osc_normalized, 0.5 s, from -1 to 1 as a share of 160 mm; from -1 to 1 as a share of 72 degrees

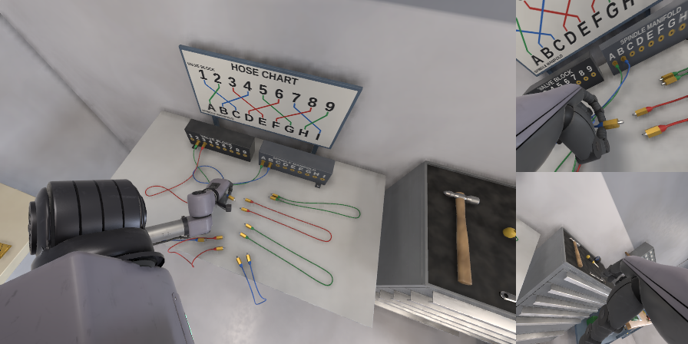R 406 -311 295, 48 -16 -86, 87 20 44, 96, tips 15 -12 123, 26 105 124, 5 106 125, -16 106 122, -40 102 103. L 237 406 60, 10 -7 -99, -63 -78 -1, 0, tips 15 -35 108, 22 -54 109, 5 -45 63, -12 -43 56, -28 -40 51. Base. Head 62 62. Camera 190 57 896, 22 41 -88, 88 -47 0

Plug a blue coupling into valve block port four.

[0.000, 0.000, 0.000, 0.000, 0.000, 0.000, -1.00, 0.000, 0.000, 0.000, 0.000, 0.000, 0.000, 0.000, 0.000, 0.000, 0.000, 0.000, 0.000, 0.000, 0.000, 0.000, -0.121, 0.377, -0.014, 0.069, -0.014, 0.434, 1.00, 0.000, -0.007, -0.007, 0.000, 0.013, -0.007, 0.000, 0.000, 0.000, 0.000, 0.000, 0.000, 0.000, 0.000, 0.000, 0.000, 0.000, 0.000, 0.000, 0.000]
